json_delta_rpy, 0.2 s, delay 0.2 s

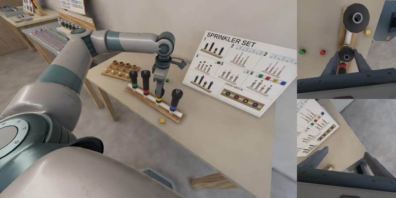R 603 -347 418, 0 0 -100, -83 -55 0, 128. L 530 185 126, 0 0 -100, -99 -16 0, 50. Base. Camera 123 36 573, 56 31 -77, 48 -88 0

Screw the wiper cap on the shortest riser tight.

{"left": {"position": {"x": 0.5, "y": 0.2, "z": -0.4}, "rotation": {"roll": 0.1, "pitch": 0.1, "yaw": -22.5}, "grip": 0.34}}
